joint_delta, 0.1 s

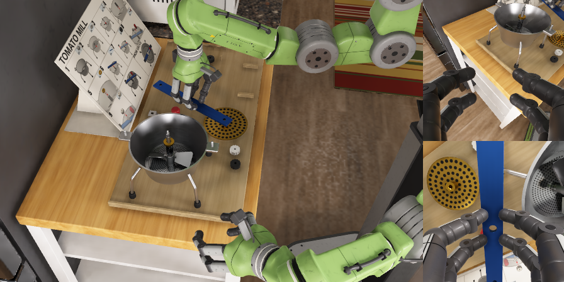R joints 8 -9 83 40 63 -152 13, 514 -261 167, -1 0 -100, 75 66 -1, 12, tips 19 -14 145, 18 14 146, -18 14 146, -18 -16 146. L joints 23 -13 56 76 103 -129 73, 535 167 222, 38 -72 -58, -88 -47 0, 44, tips 18 30 146, 18 -30 146, -18 -30 146, -18 30 146. Torso joints 833. Base. Camera 629 595 1003, -12 -64 -76, -98 19 0

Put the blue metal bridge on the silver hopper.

R436590478441519485454488t500520489i500469483m500468483r500533481 L500500500500501499500501t500501500i500500501m500500501r500500501 B500500500
